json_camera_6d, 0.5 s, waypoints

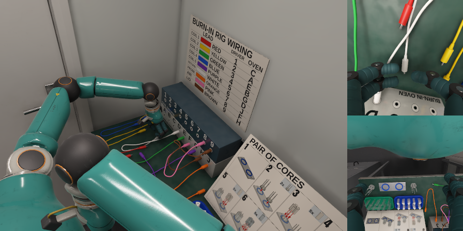R -138 238 503, -5 76 65, -52 -57 63, 126, tips 0 -75 146, 12 74 147, -12 74 147. L -77 75 1139, 6 72 69, -68 -48 55, 17, tips 0 18 130, 12 -17 131, -12 -17 130. Base. Camera 840, 6 -76 -64
{"right": {"position": [-0.138, 0.238, 0.503], "rotation": [-0.852, 0.301, -0.428, -0.521, -0.573, 0.633], "gripper": 0.126, "thumb": [0.000, -0.075, 0.146], "index": [0.012, 0.074, 0.147], "middle": [-0.012, 0.074, 0.147]}, "left": {"position": [-0.077, 0.075, 1.139], "rotation": [-0.730, 0.506, -0.460, -0.681, -0.480, 0.553], "gripper": 0.017, "thumb": [0.000, 0.018, 0.130], "index": [0.012, -0.017, 0.131], "middle": [-0.012, -0.017, 0.130]}, "base": [0.000, 0.000, 0.000]}

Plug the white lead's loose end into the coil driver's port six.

{"right": {"position": [-0.138, 0.239, 0.503], "rotation": [-0.851, 0.298, -0.432, -0.522, -0.573, 0.632], "gripper": 0.126, "thumb": [0.000, -0.075, 0.146], "index": [0.012, 0.074, 0.147], "middle": [-0.012, 0.074, 0.147]}, "left": {"position": [-0.075, 0.100, 1.161], "rotation": [-0.731, 0.505, -0.459, -0.680, -0.480, 0.554], "gripper": 0.018, "thumb": [0.000, 0.018, 0.130], "index": [0.012, -0.017, 0.131], "middle": [-0.012, -0.017, 0.131]}, "base": [0.000, 0.000, 0.000]}
